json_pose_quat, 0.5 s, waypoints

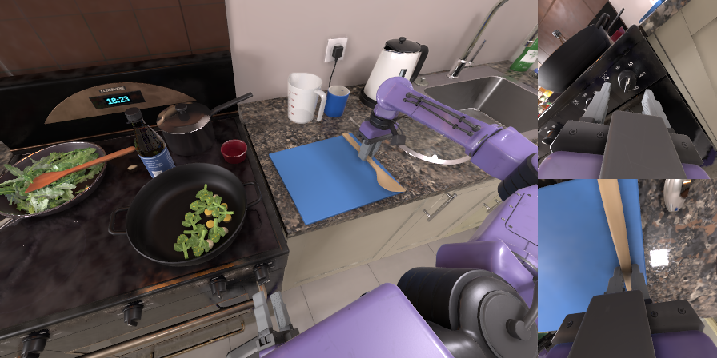R 462 -549 933, 0 0 -100, -9 -100 0, 16. L 238 -90 848, 99 -17 0, -11 -63 -77, 56. Base. Head -26 50. Camera 119 -34 1445, 58 -28 -77, -44 -90 0
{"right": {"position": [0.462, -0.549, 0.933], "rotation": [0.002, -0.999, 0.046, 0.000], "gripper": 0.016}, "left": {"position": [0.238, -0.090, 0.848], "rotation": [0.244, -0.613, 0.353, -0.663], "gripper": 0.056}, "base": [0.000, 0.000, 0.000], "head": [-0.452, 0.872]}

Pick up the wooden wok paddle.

{"right": {"position": [0.475, -0.502, 0.994], "rotation": [0.006, -0.999, 0.028, -0.016], "gripper": 0.000}, "head": [-0.451, 0.871]}
